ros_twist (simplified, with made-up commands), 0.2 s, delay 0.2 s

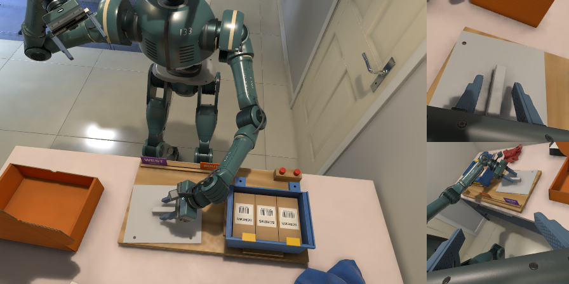R 267 -215 367, 49 68 -54, 67 -69 -26, 110. L 628 88 67, 11 -71 -69, -99 -15 -1, 46. Base. Camera 906 240 868, -57 -4 -82, -14 99 5

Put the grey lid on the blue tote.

right_twist: {linear: {x: 0.000, y: 0.000, z: 0.000}, angular: {x: 0.00, y: 0.00, z: 0.00}}
right_gripper: {position: 0.110}
left_twist: {linear: {x: -0.004, y: -0.004, z: -0.020}, angular: {x: -0.04, y: -0.01, z: 0.00}}
left_gripper: {position: 0.046}
cmd_vel: {linear: {x: 0.000, y: 0.000}, angular: {z: 0.00}}
